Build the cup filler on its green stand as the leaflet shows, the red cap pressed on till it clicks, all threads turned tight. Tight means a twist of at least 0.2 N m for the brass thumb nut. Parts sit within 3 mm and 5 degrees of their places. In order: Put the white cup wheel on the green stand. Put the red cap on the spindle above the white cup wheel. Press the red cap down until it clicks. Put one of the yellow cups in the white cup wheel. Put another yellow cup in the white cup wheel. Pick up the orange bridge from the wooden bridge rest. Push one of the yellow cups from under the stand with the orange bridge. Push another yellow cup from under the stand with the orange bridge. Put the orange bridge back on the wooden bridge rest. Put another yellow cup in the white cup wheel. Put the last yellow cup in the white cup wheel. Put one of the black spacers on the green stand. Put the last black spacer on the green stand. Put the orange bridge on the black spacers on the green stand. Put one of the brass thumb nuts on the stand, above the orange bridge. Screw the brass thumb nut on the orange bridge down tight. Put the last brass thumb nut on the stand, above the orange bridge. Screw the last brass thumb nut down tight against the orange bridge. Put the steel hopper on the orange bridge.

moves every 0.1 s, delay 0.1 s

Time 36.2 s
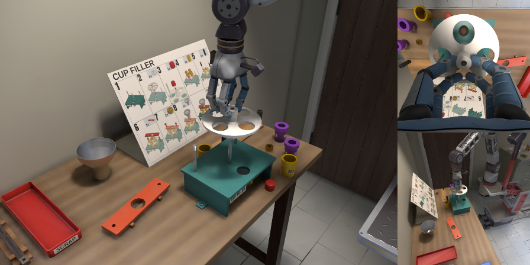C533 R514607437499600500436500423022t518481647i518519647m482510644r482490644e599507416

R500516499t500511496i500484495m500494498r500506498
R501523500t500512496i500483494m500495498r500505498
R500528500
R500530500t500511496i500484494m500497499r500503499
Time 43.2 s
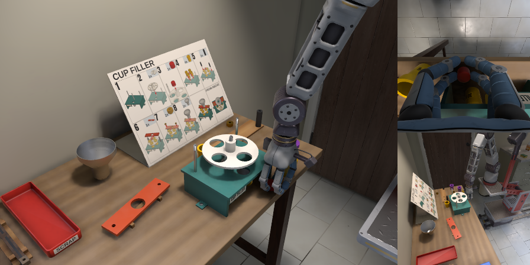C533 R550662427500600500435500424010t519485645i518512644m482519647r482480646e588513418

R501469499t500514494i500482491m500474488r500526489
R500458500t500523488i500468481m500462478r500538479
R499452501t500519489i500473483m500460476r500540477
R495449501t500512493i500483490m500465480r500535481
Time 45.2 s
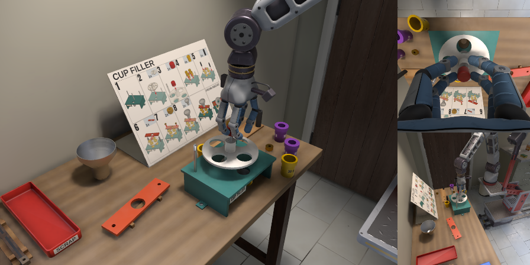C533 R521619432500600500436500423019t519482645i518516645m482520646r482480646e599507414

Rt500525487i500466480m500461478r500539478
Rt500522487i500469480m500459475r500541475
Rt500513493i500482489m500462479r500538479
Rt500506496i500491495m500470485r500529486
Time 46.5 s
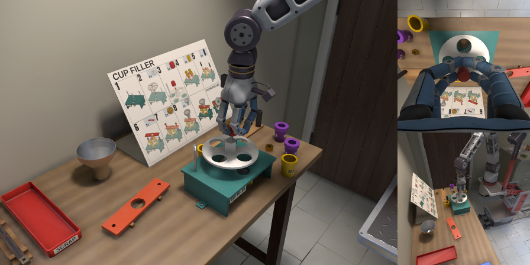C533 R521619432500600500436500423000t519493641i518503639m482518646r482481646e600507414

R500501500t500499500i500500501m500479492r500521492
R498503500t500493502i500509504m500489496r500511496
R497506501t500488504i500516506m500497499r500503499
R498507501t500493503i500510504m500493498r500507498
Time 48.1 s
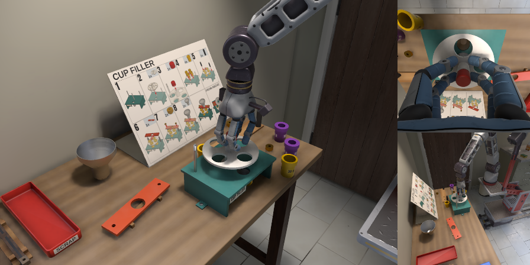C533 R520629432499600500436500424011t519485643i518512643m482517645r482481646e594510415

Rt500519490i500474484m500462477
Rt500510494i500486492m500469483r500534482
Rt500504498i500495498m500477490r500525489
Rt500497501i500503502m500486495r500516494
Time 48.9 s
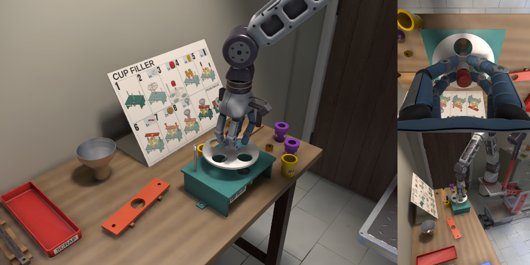C533 R520629432499600500436500424016t519482645i518515645m482517646r482480646e594510415

Rt500525487i500467479m500463478r500539478
Rt500523487i500469480m500462476r500541476
Rt500513492i500481488m500465479r500538479
Rt500506496i500490495m500473486r500529486
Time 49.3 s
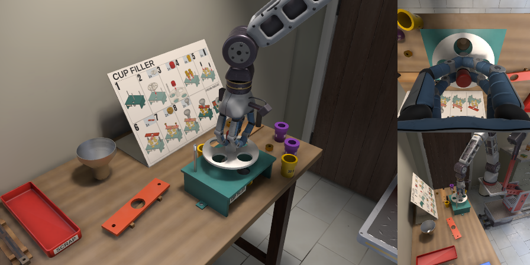C533 R520629432499600500436500424000t519493641i518503639m482515645r482482645e594510415

Rt500500499i500499500m500481492r500521492
Rt500493503i500508504m500491497r500511497
Rt500488505i500516507m500500501r500502500
Rt500493503i500510504m500494498r500508498
Rt500510495i500488493m500477489r500525489
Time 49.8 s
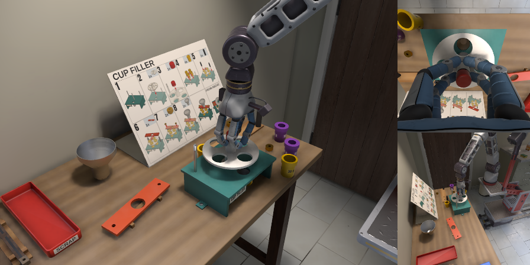C533 R520629432499600500436500424008t519486644i518510643m482517645r482481646e594510415

Rt500525487i500468480m500463478r500539478
Rt500523487i500469480m500462476r500540475
Rt500513493i500482490m500465480r500538479
Rt500506497i500491496m500473487r500529486
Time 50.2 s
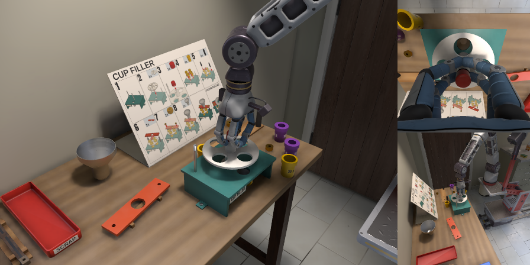C533 R520629432499600500436500424000t519493640i518503638m482515645r482482645e594510416

Rt500499500i500500501m500482493r500520492
Rt500498500i500503501m500484493r500518493
Rt500491502i500511504m500494497r500508497
Rt500483505i500522507m500506501r500497501
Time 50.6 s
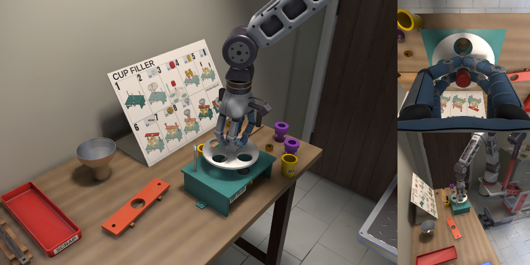C533 R520629432499600500436500424000t519490641i518505640m482516645r482482645e594510416

Rt500481505i500524506m500511502r500492501
Rt500488503i500516504m500511502r500491501
Ri500507501r500492501
Rt500499500m500503500r500497500
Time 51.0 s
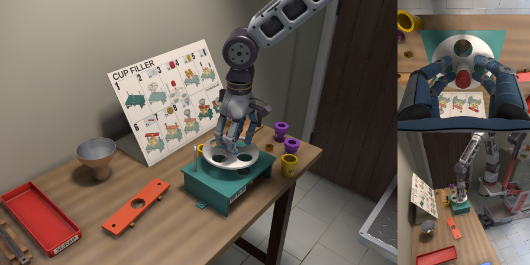C533 R520629432500600500436500424041t519471646i518528647m482526647r482474646e594510415

Rt500501500
Ri500499500r500501500
Rm500499500
Rt500501500
R500497500
R500492500t500501500i500499500
R501486500
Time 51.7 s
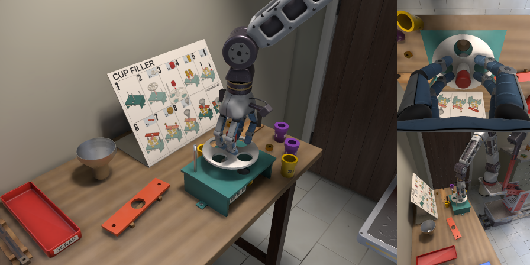C533 R520629432500600500436500424039t519472646i518528647m482527647r482473647e594510415

R501482500
R501481500
R501483500
R502488500
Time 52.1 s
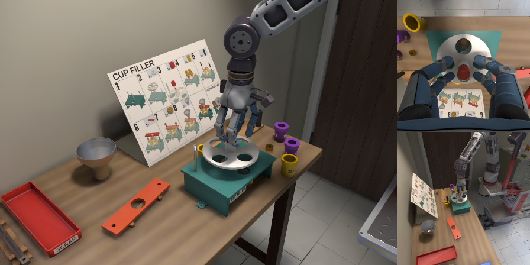C533 R520622432500600500436500423038t519473646i518527647m482527647r482473647e598508415

hold
R500499500
hold
hold
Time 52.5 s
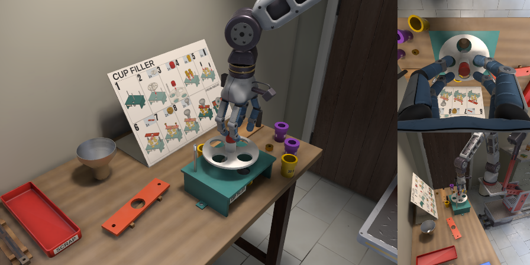C533 R521619432500600500436500423038t519473646i518527647m482527647r482473647e600507414

Rt500502500i500497500m500497500r500503500
Rt500504500i500495500m500495500r500505500
Rt500504500i500495500m500495500r500505500
Rt500504500i500495500m500495500r500505500
Rt500504500i500495500m500495500r500505500
Rt500504500i500495500m500495500r500505500
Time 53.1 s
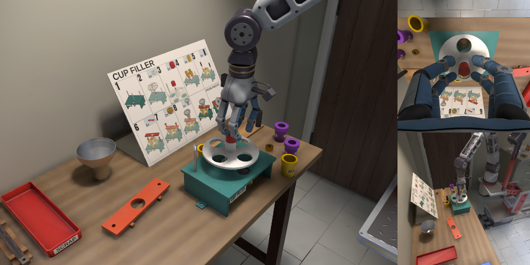C533 R521619432500600500436500423028t519477646i518522647m482522647r482478647e600507414

Rt500504500i500495500m500495500r500505500
Rt500504500i500495500m500495500r500505500
Rt500504500i500495500m500495500r500505500
Rt500504500i500495500m500495500r500505500
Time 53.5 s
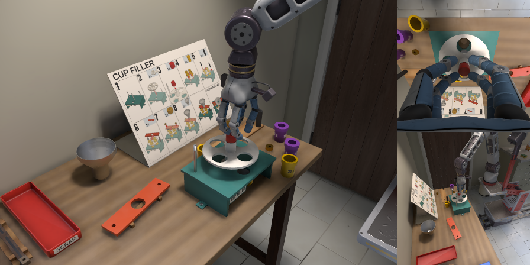C533 R521619432500600500436500423017t519482646i518516647m482516647r482484647e600507414

Rt500504500i500495500m500496500r500505500
Rt500504500
Rt500501500i500497499m500497499r500503499
Rt500507497i500488495m500488495r500512495
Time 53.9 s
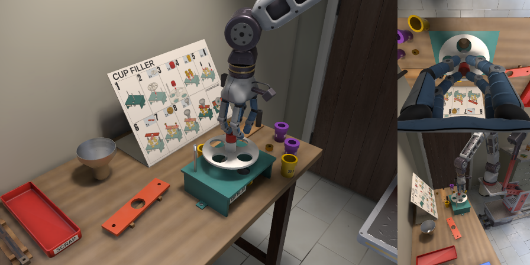C533 R521619432500600500436500423007t519488646i518511647m482511647r482489647e600507414

Rt500502500i500500499m500499500r500501500
Rt500503499i500496498m500496498r500504498
Rt500503499i500496498m500494498r500506498
Rt500499501i500503502m500503501r500497501
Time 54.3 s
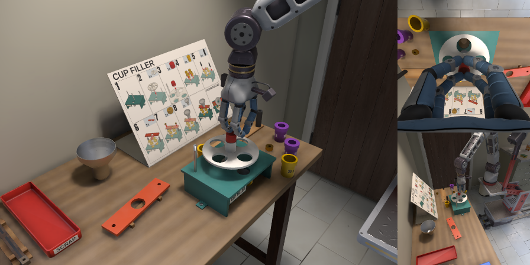C533 R521619432500600500436500423000t519491645i518505644m482506645r482493645e600507414

hold
R500502500
R500505500
R500507500i500501500
R500508500
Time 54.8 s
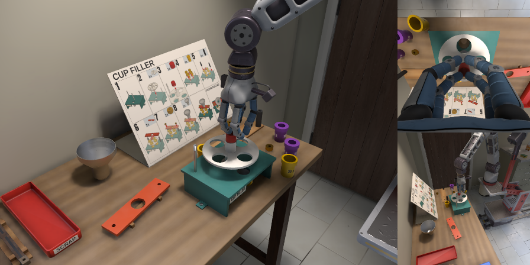C533 R521620432500600500436500423003t519490646i518509647m482510646r482490646e599507414

R500510500
R500513500
R500515500
R500518500m500501502
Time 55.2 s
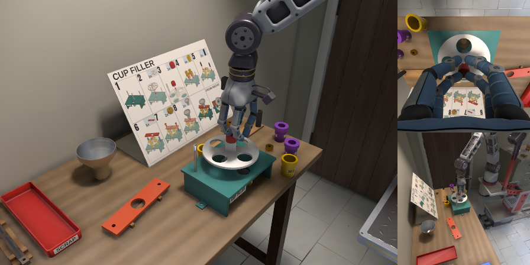C533 R521621432499600501436500424004t519490646i518510647m482510645r482490645e599507414

R500519500r500501502
R500520500m500501503r500501503
Rm500501504
Rr500502504
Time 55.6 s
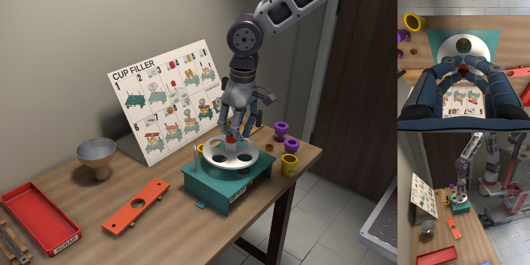C533 R521621432498600501436500424004t519490646i518510647m482509644r482489644e599507414

Rm500502504
Rm500502504r500502504
Rm500503504r500502504
R500517501
R500508501m500503504
R500500500
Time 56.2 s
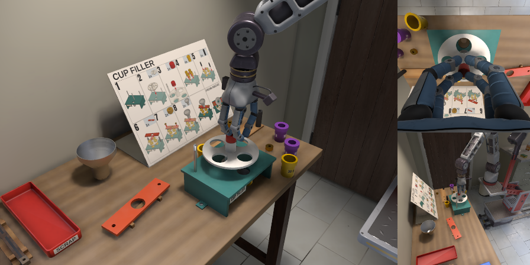C533 R521621432498600502435500424004t519490646i518510647m482509646r482490646e600507414

R499493500
R499489500
R500491500m500500499r500499499
Rm500499497r500499497
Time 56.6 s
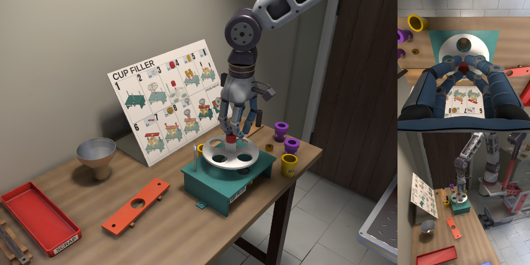C533 R521618432499600500436500423004t519490646i518510647m482512650r482491649e600507414

Rm500498497r500499498
hold
R501497501t500498500i500503500m500502500r500497500
R503489502500498500500t500494500i500506500m500506500r500494500
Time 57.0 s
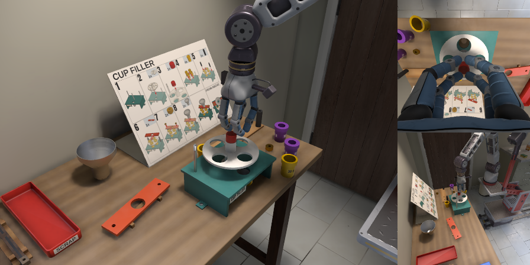C533 R521617432500600500436500423004t519490646i518510647m482510646r482490647e601507414

R512489504500496500500t500491500i500509500m500510500r500491500
R528499509500494500500t500489500i500511500m500511500r500489500
R541510514500492500500t500489500i500512500m500512500r500488500
R547514517500491499500t500489500i500512500m500512500r500488500
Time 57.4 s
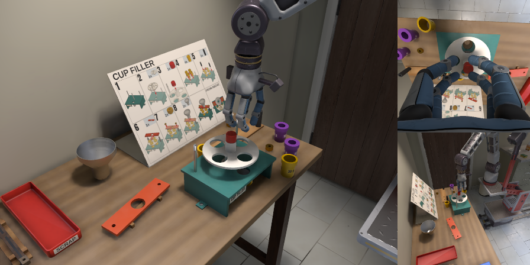C533 R526615434500600500440500420021t519481646i518518646m482518647r482482647e606505414

R548516516500490499500
R548517516500490500500
R545521515500490500500
R540527514500490499500
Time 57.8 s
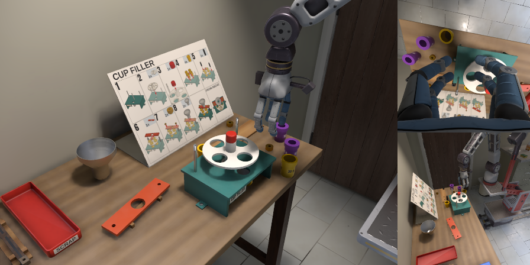C533 R546621441499600500451500413043t519470647i518529647m482529647r482471647e617501414

R533535511500491499500
R524541507500493500500
R514540504501495500500
R506532502501497500500
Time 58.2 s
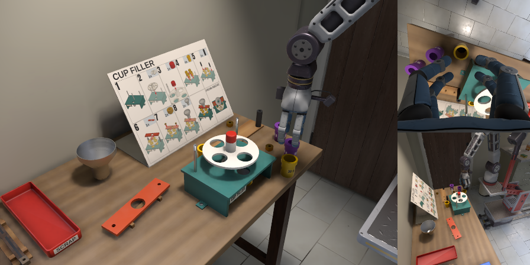C533 R560635446500600499463499407044t519470647i518530647m482530647r482470647e616502417

R501520500500498500500
R500509500
hold
hold
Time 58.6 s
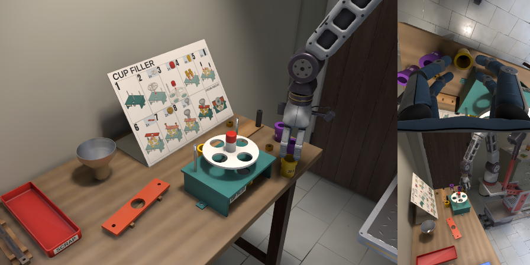C533 R561644446500600500466500406044t519470647i518530647m482530647r482470647e610504421

hold
R500505500
R499512501
R499516501
R500516501
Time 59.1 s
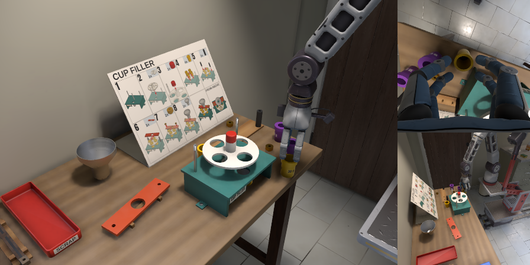C533 R561647446500600500466500406044t519470647i518530647m482530647r482470647e608505422

R500513500
R500510500
hold
R500502500
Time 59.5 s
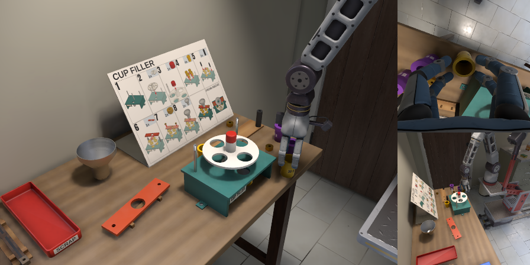C533 R561652447500600500466500406044t519470647i518530647m482530647r482470647e603507425

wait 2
Rt500502500i500498500m500498500r500502500
Rt500505500i500495500m500495500r500506500
Rt500508500i500492500m500491500r500509500
Rt500510500i500490500m500490500r500506500
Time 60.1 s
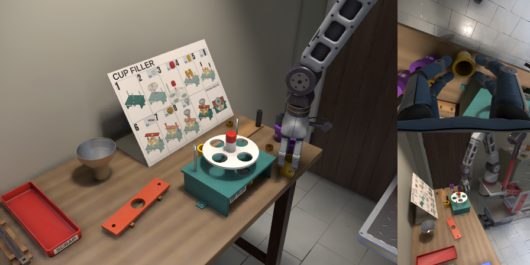C533 R561653447500600500466500406040t519472647i518528647m482528647r482472647e602508425

Rt500505500i500495500m500495500r500506500
Rt500501500i500499500m500499500r500502500
Rt500506498i500490497m500491497r500512497
R500500500t500513495i500480493m500481493r500520492
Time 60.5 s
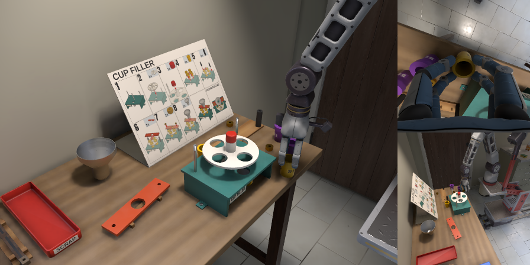C533 R561653447500600500466500406029t519478647i518523647m482523647r482477647e602508425

R500499500t500515494i500477491m500478491r500523491
R500491500t500511496i500482493m500483494r500517493
R500482500500501500500
R500468500500504500500i500483494
